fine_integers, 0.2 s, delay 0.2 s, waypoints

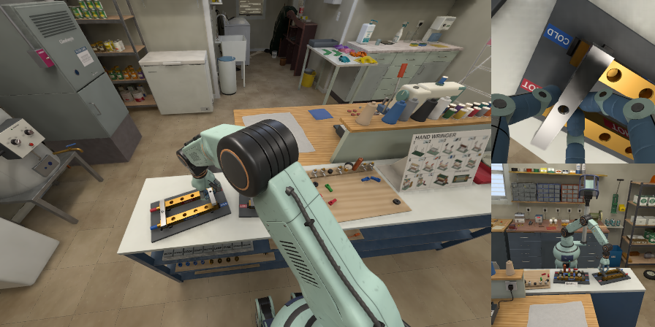R 472 322 82, 2 -7 -100, -28 96 -8, 16, tips 0 -21 146, 10 9 143, -10 9 143. Base. Head -6 47. Camera 51 202 715, 68 -7 -73, -11 -99 0
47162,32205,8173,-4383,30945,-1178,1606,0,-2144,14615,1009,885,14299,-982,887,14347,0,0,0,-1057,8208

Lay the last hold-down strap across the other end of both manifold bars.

47085,32279,7972,-4296,30535,-1443,205,0,-1152,14218,617,357,14042,-643,362,14049,12,-42,0,-1076,8206
